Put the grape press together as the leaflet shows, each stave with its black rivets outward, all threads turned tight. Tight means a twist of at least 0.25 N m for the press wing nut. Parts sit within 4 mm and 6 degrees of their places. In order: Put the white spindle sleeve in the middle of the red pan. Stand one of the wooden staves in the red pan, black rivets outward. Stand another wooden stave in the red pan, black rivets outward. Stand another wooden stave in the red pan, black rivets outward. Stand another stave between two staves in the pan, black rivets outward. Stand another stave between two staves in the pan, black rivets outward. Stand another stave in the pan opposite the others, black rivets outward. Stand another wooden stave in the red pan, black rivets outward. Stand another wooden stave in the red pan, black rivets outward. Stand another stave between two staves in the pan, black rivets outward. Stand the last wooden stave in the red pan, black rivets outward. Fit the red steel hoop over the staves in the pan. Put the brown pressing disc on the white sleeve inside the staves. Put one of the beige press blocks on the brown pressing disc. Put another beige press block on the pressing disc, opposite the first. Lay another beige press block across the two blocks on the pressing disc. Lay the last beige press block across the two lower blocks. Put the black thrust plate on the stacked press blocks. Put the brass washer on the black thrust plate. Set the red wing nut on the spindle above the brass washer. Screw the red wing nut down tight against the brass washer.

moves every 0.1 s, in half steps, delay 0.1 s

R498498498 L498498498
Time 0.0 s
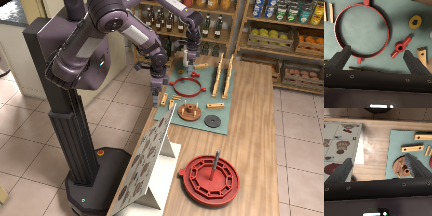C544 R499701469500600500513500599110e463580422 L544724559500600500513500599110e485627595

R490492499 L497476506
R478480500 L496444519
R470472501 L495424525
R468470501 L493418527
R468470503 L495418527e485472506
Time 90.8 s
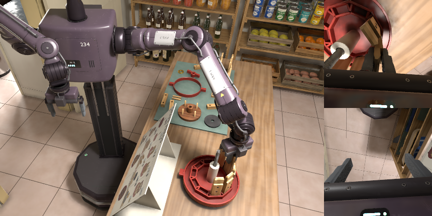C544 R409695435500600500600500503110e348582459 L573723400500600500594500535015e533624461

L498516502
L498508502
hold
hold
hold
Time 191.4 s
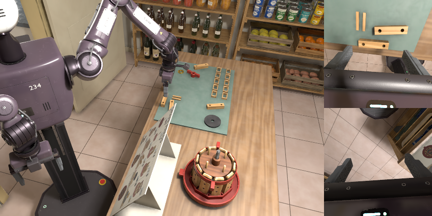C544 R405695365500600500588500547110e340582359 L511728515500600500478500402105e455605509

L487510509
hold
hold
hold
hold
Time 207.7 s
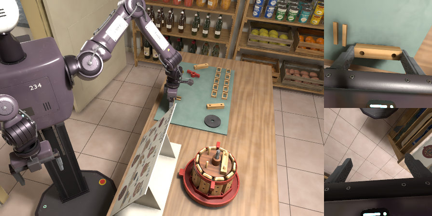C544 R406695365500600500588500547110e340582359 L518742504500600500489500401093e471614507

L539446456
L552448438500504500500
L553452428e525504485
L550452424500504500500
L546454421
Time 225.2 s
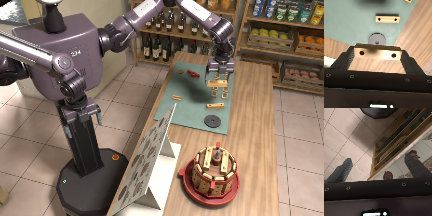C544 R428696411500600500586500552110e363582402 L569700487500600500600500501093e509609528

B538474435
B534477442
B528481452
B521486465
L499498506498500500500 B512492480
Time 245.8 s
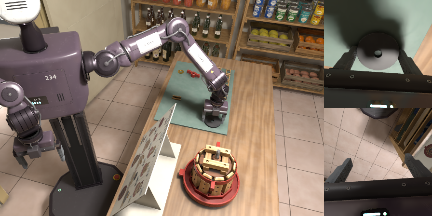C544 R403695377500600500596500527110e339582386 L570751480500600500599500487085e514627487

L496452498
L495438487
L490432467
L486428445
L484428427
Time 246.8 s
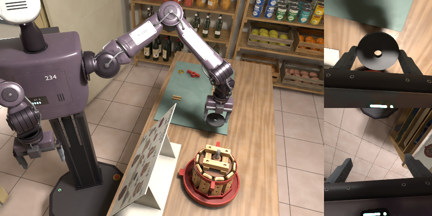C544 R403695377500600500596500527110e338582386 L565722454500600501599500487085e508613488

L482440411
L482442411
L482442411e516500462
L482442411e513488450
L482442411e508476439
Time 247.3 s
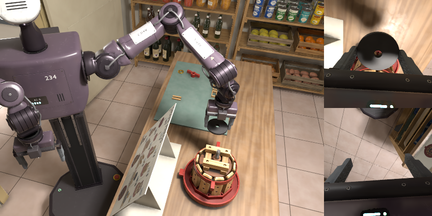C544 R403695377500600500596500527110e338582386 L561706429500600501599500487085e511612480

L480444410e498462428
L480446408e496466424
L480454410e498478426
L483466415e496486428
L487492437e500496444
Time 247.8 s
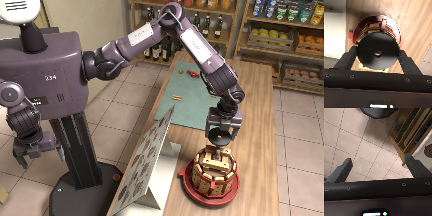C544 R403695377500600500596500527110e338581386 L557692404500600501599500487085e511604462

L490512463
L495510487
L496500498
hold
hold
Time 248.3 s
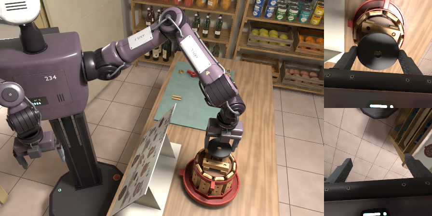C544 R404695377500600500596500527110e338581386 L555694394500600500599500487085e512604454

hold
hold
L500506502
L500516502
L498516504
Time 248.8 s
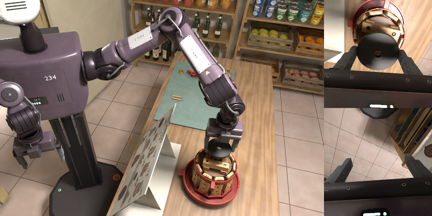C544 R403695377500600500596500527110e338581386 L556695393500600500599500487085e512605453

L498512502
L496514502
L496518502
L496522502
L496522502
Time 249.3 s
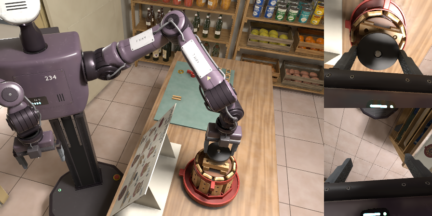C544 R403695377500600500596500527110e338581386 L556701394500600500599500487085e514608453

L496518502
L496510502
L496502502
hold
hold
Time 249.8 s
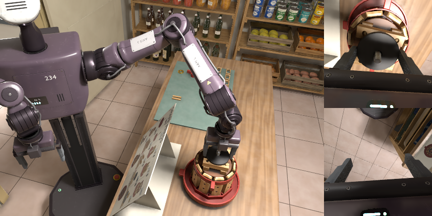C544 R403695377500600500596500527110e338581386 L556705394500600500599500487085e515610453

hold
L496502502500500500515
hold
hold
hold
hold
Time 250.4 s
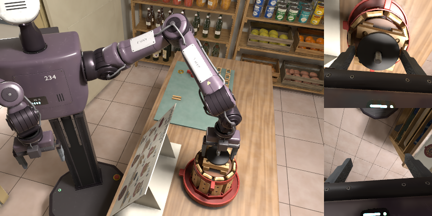C544 R403695377500600500596500527110e339582386 L556706394500600500599500487100e515610453

hold
L496484502
L496464502
L497452510
L499456526500496500500
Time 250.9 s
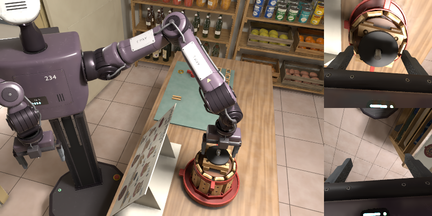C544 R403695377500600500596500527110e338581386 L556700394500600500599500487100e514607454

L504480552500492500500
L507514580500490500500
L508538596500490500460e503522570
L508550598500488500460e499520564
L506554596500488500460e494516555
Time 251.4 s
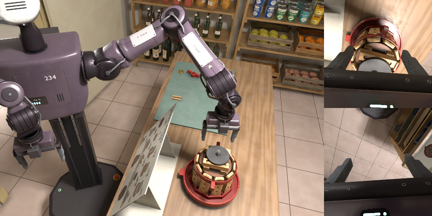C544 R403695377500600500596500527110e339582386 L558703412500600500600500495100e514609468

L504556594502488500500e491510547
L504558592502488498471e490506539
L506558592500488498500
L508560594500486500500
L508560594500486500500
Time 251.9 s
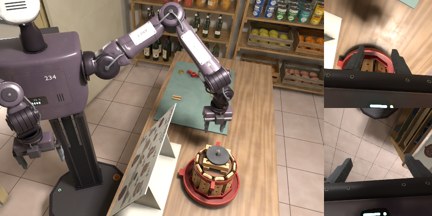C544 R403695377500600500596500527110e338582386 L560720438500600500600500507056e511612481

L508560590500488500500
L507556586500488500500
L504548574500490498500
L502538558500492498500
L500524538
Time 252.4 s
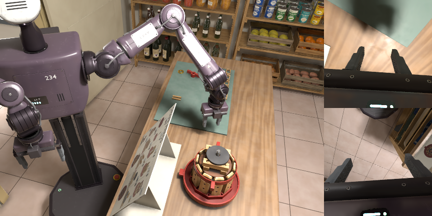C544 R403695377500600500596500527110e338582386 L563735461500600500598500518056e510615486

L500508516
hold
hold
L496498502
B498501504
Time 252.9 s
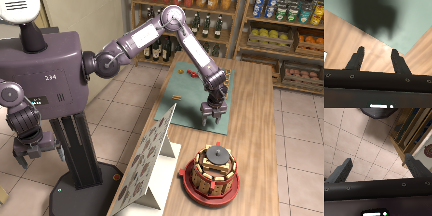C544 R403695377500600500596500527110e338582386 L563738464500600500598500519056e510616487

B490503514
B479507529
B468510544
B460512555
L499498508 B454513563
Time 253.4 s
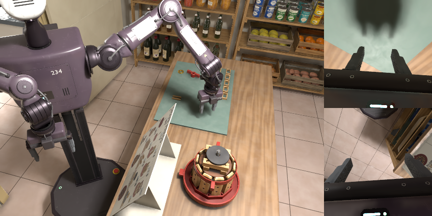C544 R412696389500600500593500537110e345581391 L561738493500600500596500530056e507616505

B451514568
B451514569
B453513565
B458511558
B466510548
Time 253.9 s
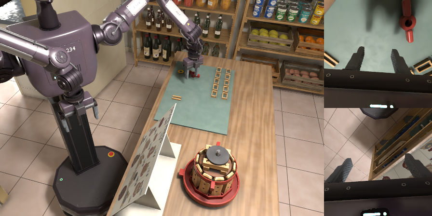C544 R426695426500600500581500559110e361582409 L545738563500600500585500553056e490616561

B476508536
B486505521
hold
hold
hold
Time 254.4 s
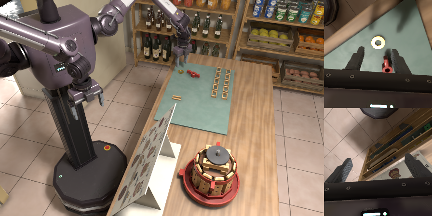C544 R429695439500600500575500566110e367582418 L534738587501600500580500560056e477616584

hold
hold
hold
hold
hold
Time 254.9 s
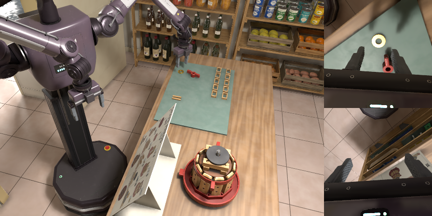C544 R429695439500600500575500566110e367582418 L535738586500600500580500560056e477616583

hold
L496516504
L493538511
L495546509
L496546504
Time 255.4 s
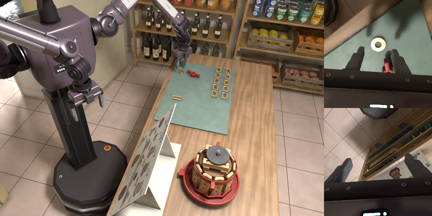C544 R429695438500600500575500566110e367582418 L534743587500600500580500560056e479618584

L496538500
L498528498
L496514500
hold
hold
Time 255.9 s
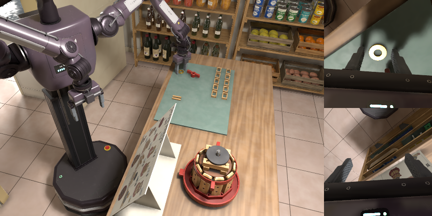C544 R429695438500600500575500566110e367582418 L534752587500600500580500560056e483624583

L498498500500500500460
L498498500500500500460
L498498498500500500460
L498498498500500500460
L498498500500500500463
hold
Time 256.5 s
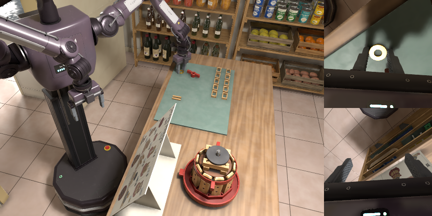C544 R429695438500600500575500566110e367582418 L534752587500600500580500560036e483624583

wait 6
L496498502
hold
hold
hold
L498476500
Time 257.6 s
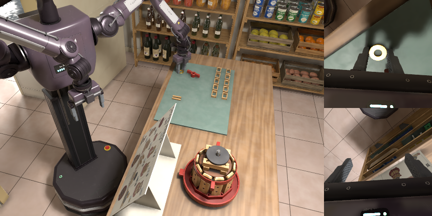C544 R429695438500600500575500566110e367582418 L534752588500600500580500560036e483624583

L498456496
L498446482500498500500
L502446464500496500500
L506446441500494500500
L510448421500492500500
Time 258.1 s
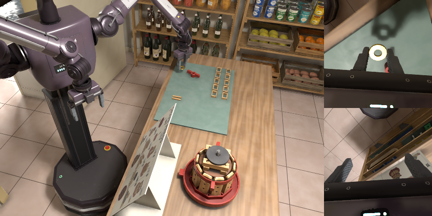C544 R429695438500600500575500566110e367582418 L535740582500600500578500562036e479618584

L511450412500492500500
L510454410500492500500
L510456408498492500500
L510456406498492500500
L512456408500492500500
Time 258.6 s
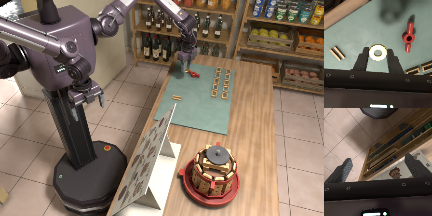C544 R429695438500600500575500566110e367582418 L539727557501600500573500568036e479617583

L510458408500492500500
L510460408500492500500
L512460408500494500500e543530471
L511462414500494500500e544514461
L507464419500492500500e539500456
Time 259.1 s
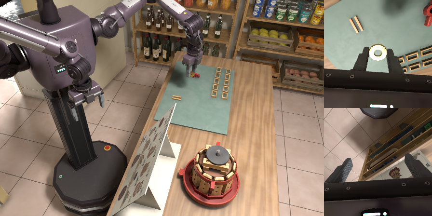C544 R429695438500600500575500566110e367582418 L543716531500600500568499573036e488623578

L510464421498492500500e535484448
L509464419498494500500e529456433
L511462414498494498500e521432415
L510462408498494498500e516438410
L510460404498494500500
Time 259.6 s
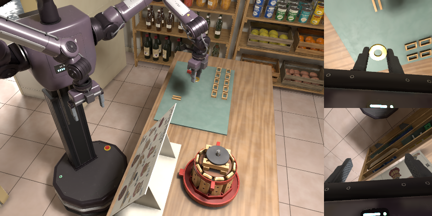C544 R429695438500600500575500566110e367581418 L547706509500600501562499578036e496614562

L510460404500492500500
L512462406500492498500
L510464410498494498500
L508468421498494500500
L506474439498494500500
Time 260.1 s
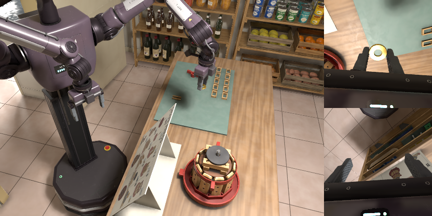C544 R429695438500600500575500566110e367582418 L550697483500600500557500582036e499606538

L503480457
hold
L498496498
hold
hold
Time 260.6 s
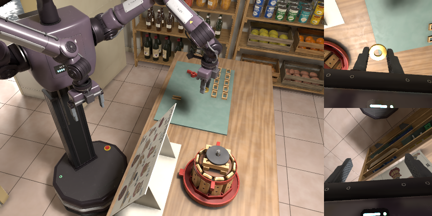C544 R429695438500600500575500566110e367582418 L552694475500600500555500583036e499605529

B502500498
B508501489
B518503475
L499500494502500500500 B528504461
B536505450
